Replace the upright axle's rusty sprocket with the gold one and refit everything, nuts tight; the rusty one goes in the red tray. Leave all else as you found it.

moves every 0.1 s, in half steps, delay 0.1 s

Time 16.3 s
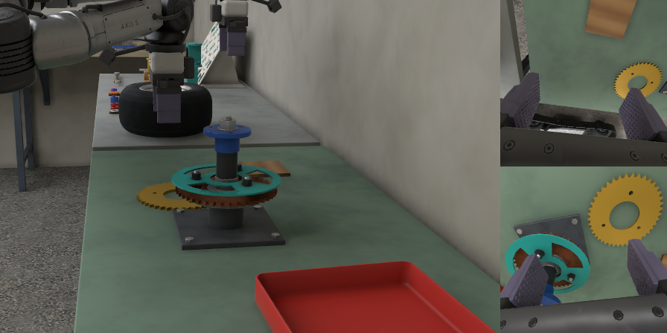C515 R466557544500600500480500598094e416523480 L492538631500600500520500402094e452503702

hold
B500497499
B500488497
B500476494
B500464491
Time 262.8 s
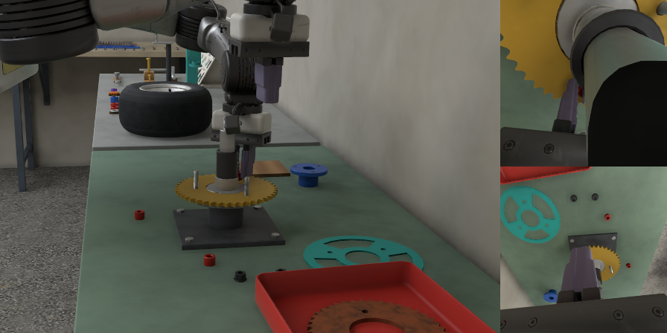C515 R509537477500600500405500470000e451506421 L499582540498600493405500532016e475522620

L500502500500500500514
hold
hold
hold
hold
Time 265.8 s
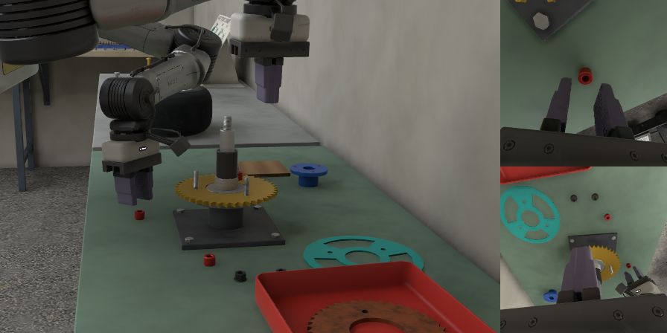C515 R509537477500600500405500470000e451506421 L453595537506600496444500417030e472537616

L498530502
L498532500
L500526500500500500479
L500514500
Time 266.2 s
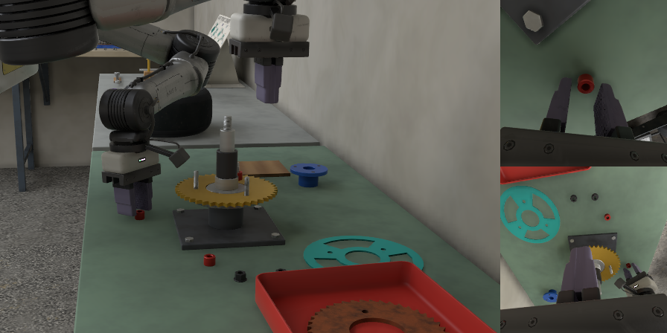C515 R509537477500600500405500470000e451506421 L453601537506600496444500417030e471540616

hold
L500500500
hold
hold
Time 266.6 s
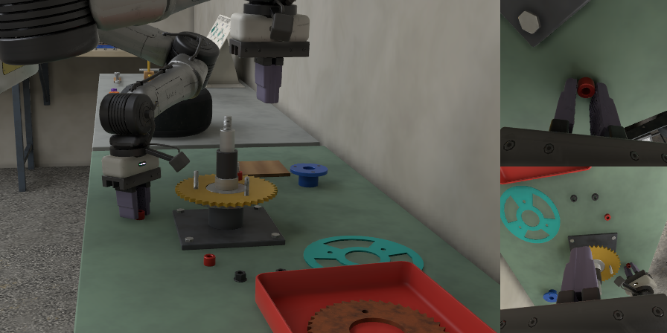C515 R509537477500600500405500470000e451506421 L453601537506600496444500417017e471541616

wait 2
L500498500
L500482500
L502462500
L508436497e514458497
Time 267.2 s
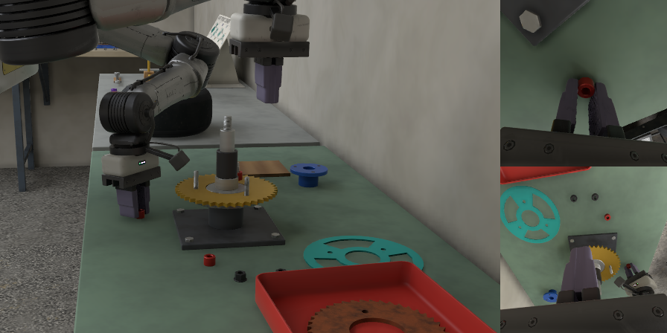C515 R509537477500600500405500470000e451506421 L452599537506600496444500417017e471539617

L517414492e517444494
L531408485e517442490
L546412477e515442486
L563418467
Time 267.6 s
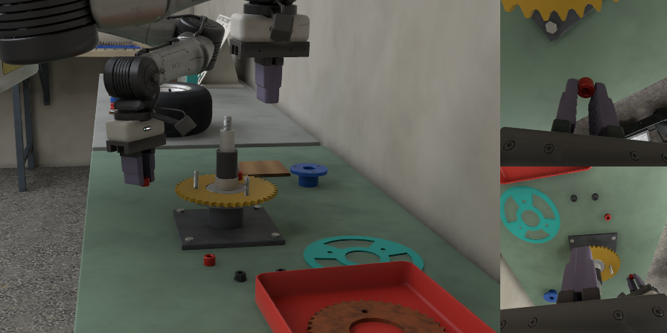C515 R509537477500600500405500470000e451506421 L458581534506600496444500417017e475526615

L574428462
L575440464
L563456469
L548490477
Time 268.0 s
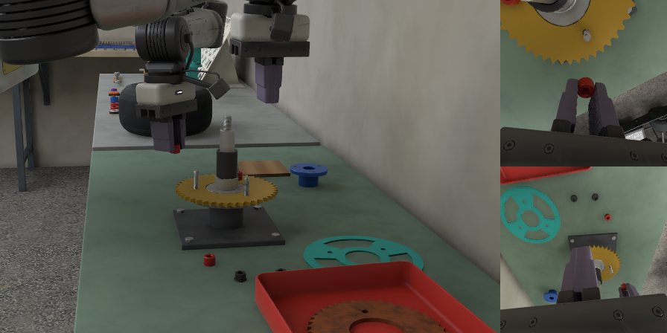C515 R509537477500600500405500470000e451506421 L473565527506600496444500417017e477517609

L533522485
L517532492
L504528498
L500516500
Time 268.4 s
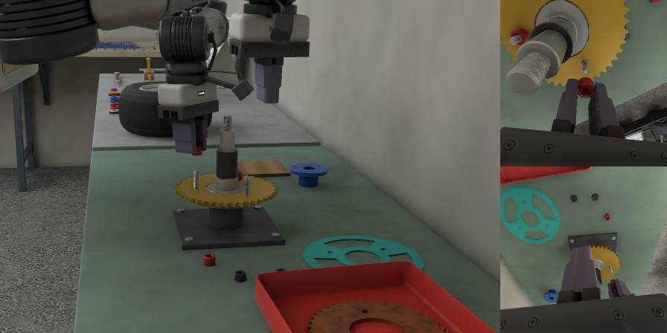C515 R509537477500600500405500470000e451506421 L479569524506600496444500417017e476520607

L500506500
hold
hold
hold
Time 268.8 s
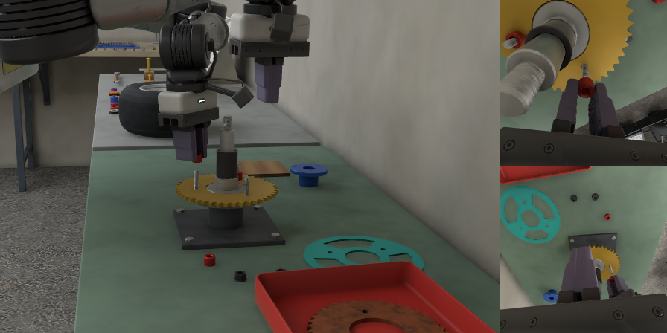C515 R509537477500600500405500470000e451506421 L479571524506600496444500417017e476521607

L500502500
L500508500
L498510500
L498512498
L498512500
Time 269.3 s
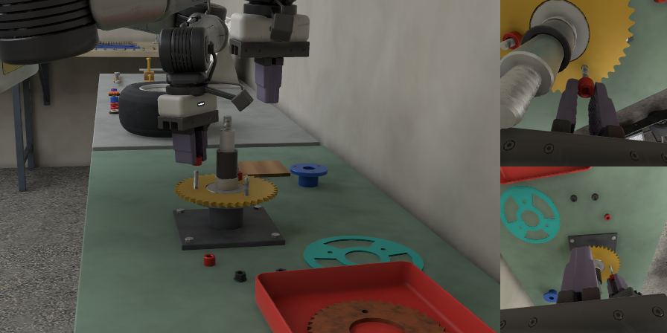C515 R509537477500600500405500470000e451506421 L479573524506600496444500417017e476522607

L500512500
L500510500
L500510500
L500512500
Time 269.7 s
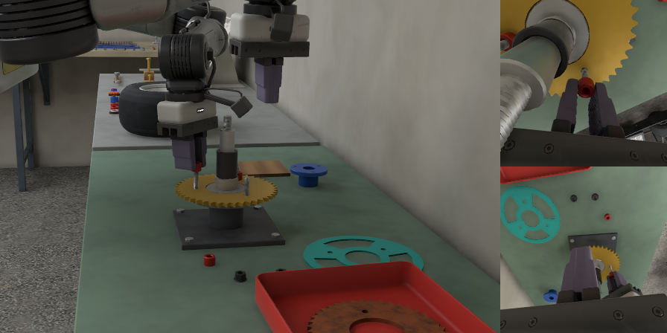C515 R509537477500600500405500470000e451506421 L479575524506600496444500417017e476523607

L500512500
L500510500
L500510500
L500512500
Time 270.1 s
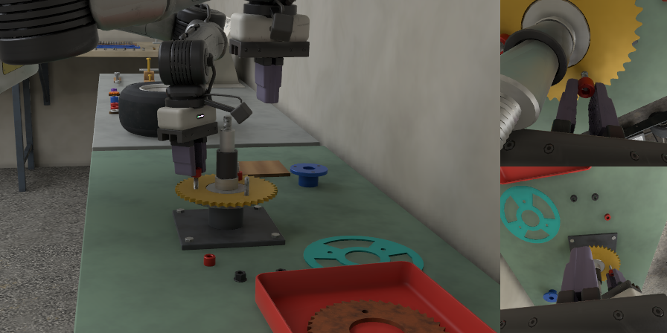C515 R509537477500600500405500470000e451506421 L479578524506600496444500417017e475525607

L500512500
L500512500
L500510500
L500510500
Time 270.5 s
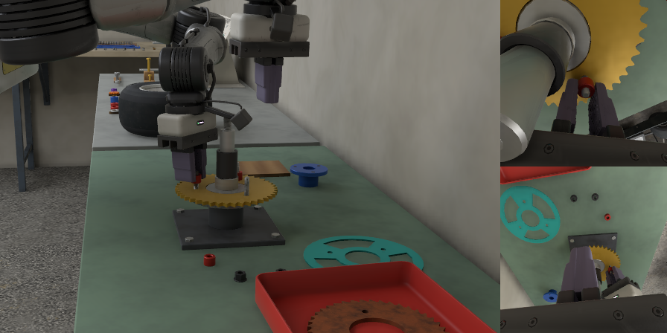C515 R509537477500600500405500470000e451506421 L479580524506600496444500417017e475527607

L500512500
L500512500
L500508500
hold
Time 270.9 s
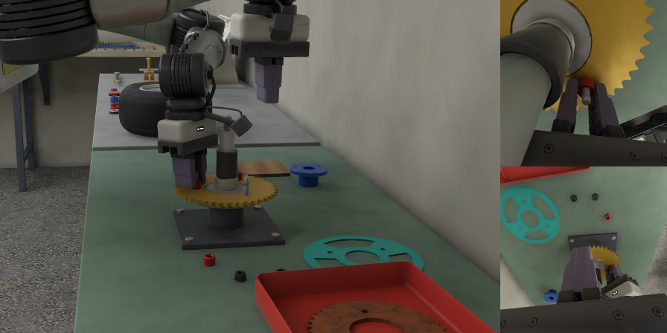C515 R509537477500600500405500470000e451506421 L479582524506600496444500417017e475528607

hold
hold
L500500500500498500513
hold
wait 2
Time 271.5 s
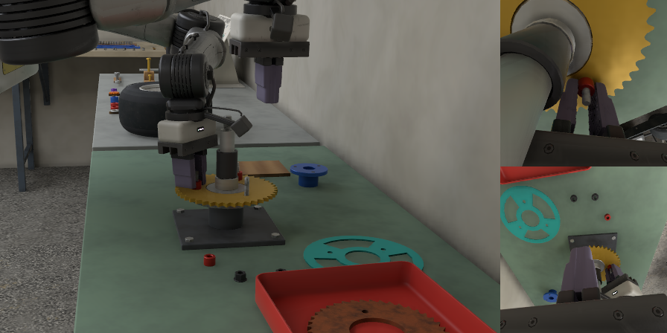C515 R509537477500600500405500470000e451506421 L479582524506600496445500417017e475528607

hold
hold
R500500500500500500530
R494508503500504500500 L500488500e504484498
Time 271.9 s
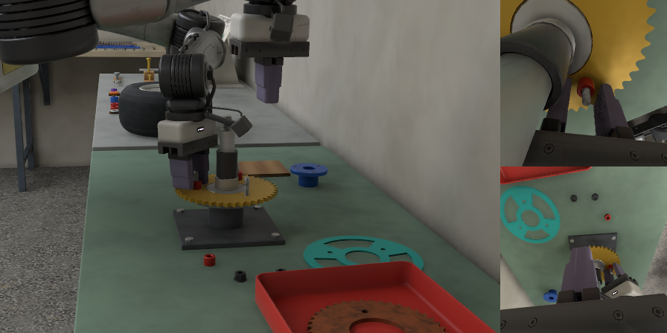C515 R509537477500600500405500470000e451506421 L479582524506600496445500417030e475528607

R484522506500508500500 L500468500
R469548511502516502500 L500440500
R453572517506526501500 L500418500
R448588518506528501500 L515428525502518502500
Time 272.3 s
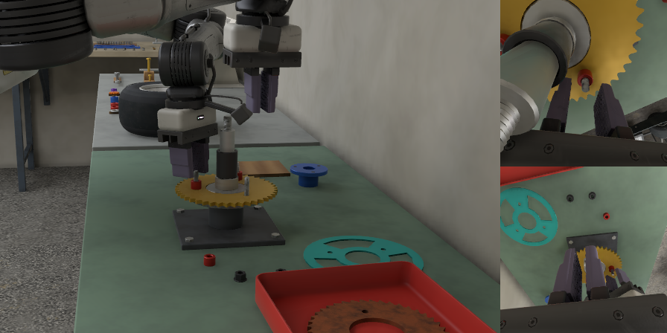C515 R504545479500600501402500479018e448510419 L479573524506600496445500417030e476520607

R450594517506528499500 L536454561502548504500
R458594518506524499500 L553480585502564504500
R463596516504518502500 L556494591504568502500
R473596509502514502500e489526495 L555502587504568502500
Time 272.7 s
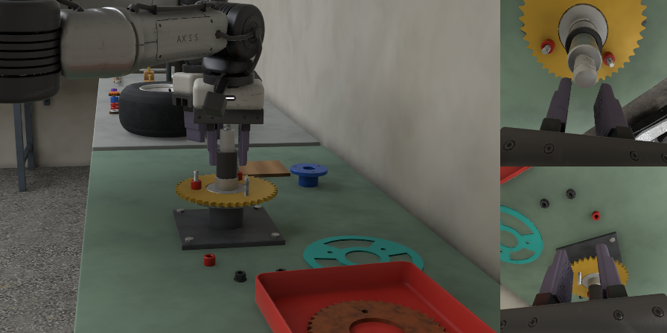C515 R494566483500600506400500498030e443518416 L487564537503600496419500442030e476516622

R481594506502512500500 L555504587504568502500
R488588503502508500500 L555502589504568502500
R492584503 L553502589504568502500e486488558
R496566502 L553502583504564500500e485488552
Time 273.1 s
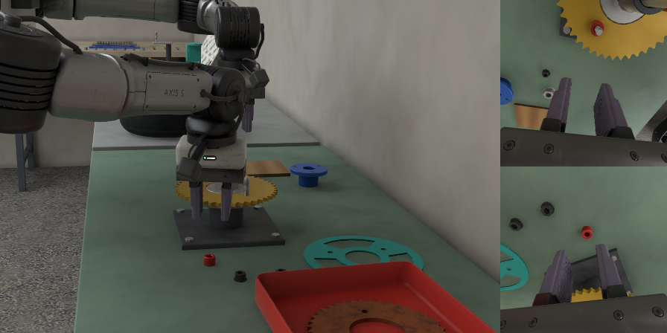C515 R490586484500600507400500506030e442524417 L499564556500600498401499490030e473514636

R498542500 L548502571504556498500e486488544
R502520498 L534502553502542500500
R500508498 L520500534502528500500
R500502500 L512500517502514500500
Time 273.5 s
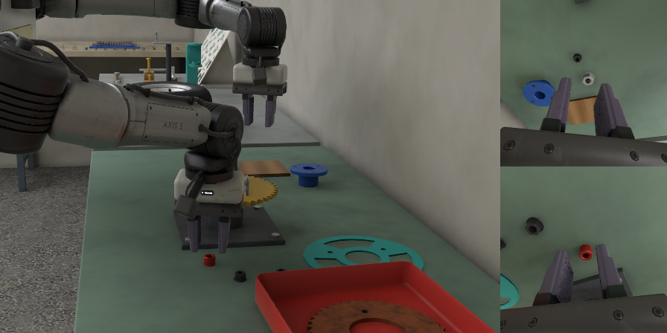C515 R490594484500600507400500506030e442527417 L508565570500600500404500527030e471512643

L507500507500506500500
hold
hold
hold
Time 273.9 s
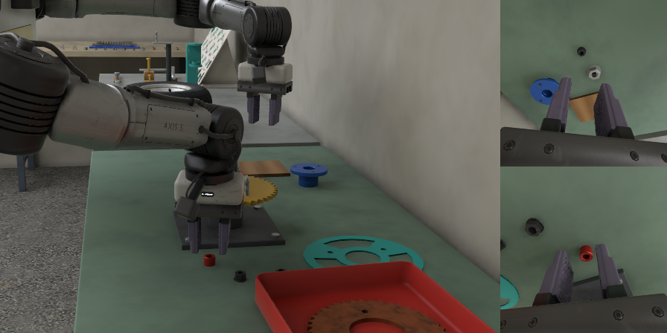C515 R489595484500600507400500506030e442527418 L510565572500600500405500531030e471512644

hold
R500514500
R498528500
R498532500
R500528500500502500478
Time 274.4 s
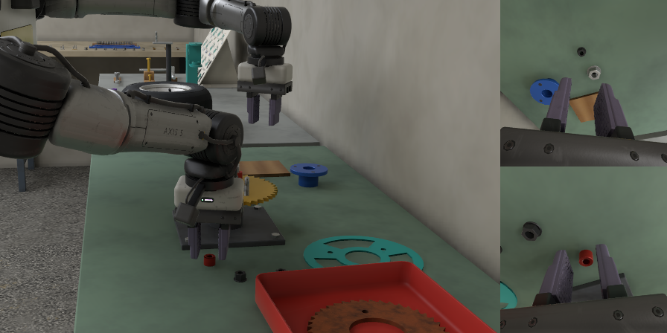C515 R489598484500600507400500506030e443529418 L510565572500600500405500531030e471512644

R500516498
hold
hold
hold
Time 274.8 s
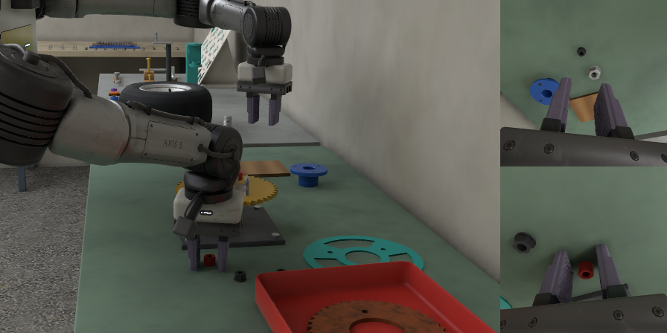C515 R489601484500600507400500507029e443530418 L510565572500600500405500531030e471512644

hold
hold
hold
R500496500
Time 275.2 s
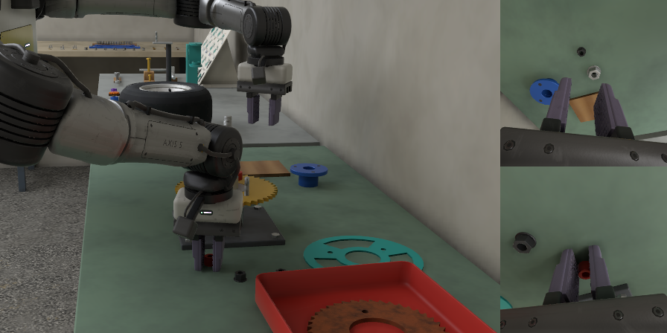C515 R489601484500600507400500507016e443530418 L510565572500600500405500531030e471512644

R500482500
R500462502
R505436508
R508414517
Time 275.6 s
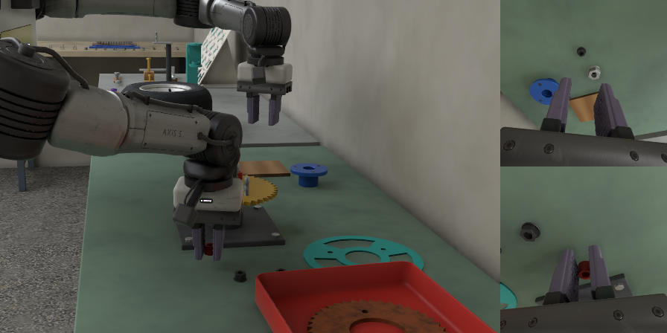C515 R490593485501600507400500507016e443527418 L510565572500600500405500531030e471512644

R516408535
R523410550e543472526
R533420567e558472540
R538428578e568484557
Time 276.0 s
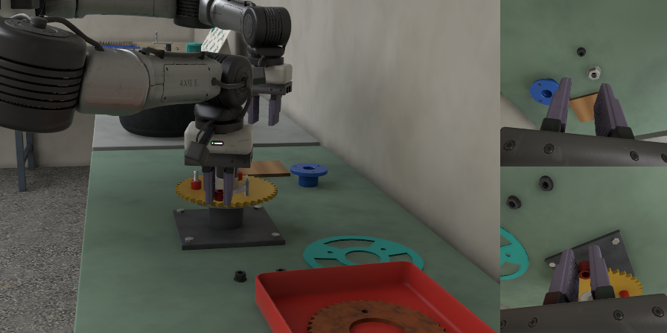C515 R495573495500600507400500507016e451521423 L510565572500600500405500531030e471512644

R536442579e564486560
R531458567
R523490550
R516522535
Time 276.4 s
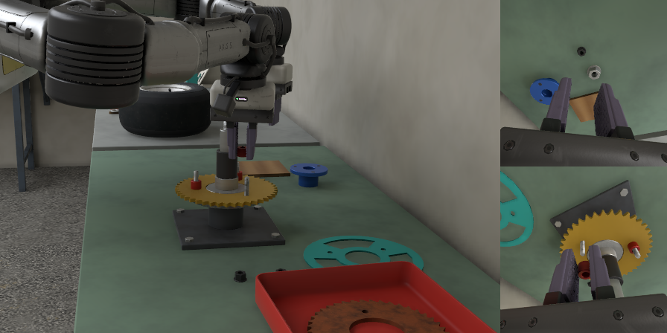C515 R502565510500600507400500507016e463519434 L510565572500600500405500531030e471512644

R508532517
R503526506
R500516500
R500508498
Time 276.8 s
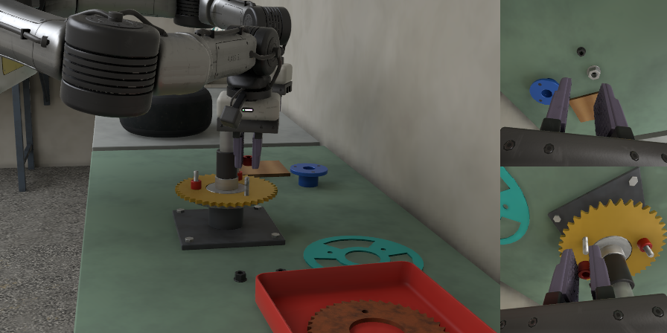C515 R503570512500600507400500507016e464522437 L510565572500600500405500531030e471512644

hold
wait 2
R500502500
R498508500
R498512500
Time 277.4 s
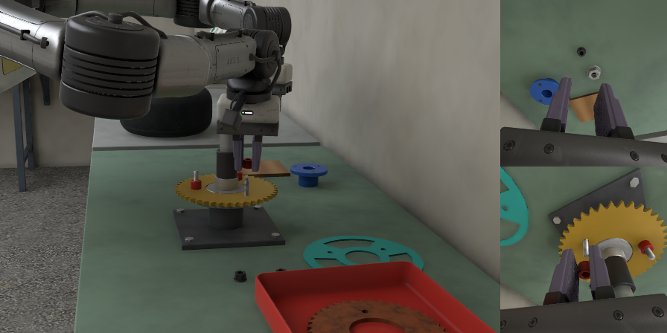C515 R503571512500600507400500507016e464522436 L510565572500600500405500531030e471512644

R498512500
R500510500
R500510500
R500510500
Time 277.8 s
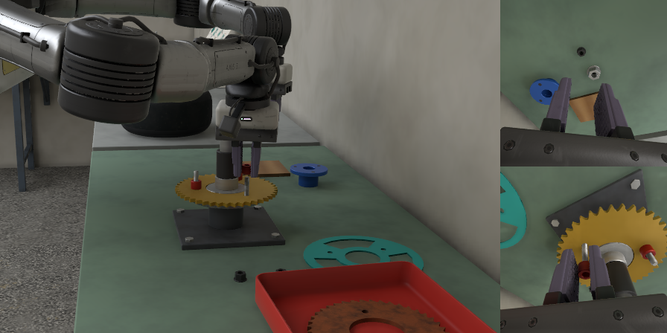C515 R502574512500600507400500507016e464523437 L510565572500600500405500531030e471512644

R500512500
R500512500
R500512500
R500510500
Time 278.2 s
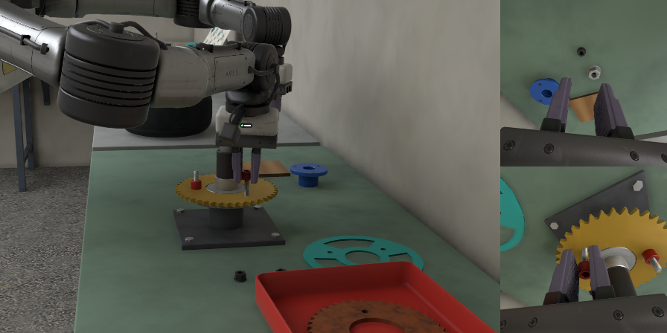C515 R502576512500600507400500507016e464525437 L510565572500600500405500531030e471512644

R500510500
R500512500
R500512500
R500510500
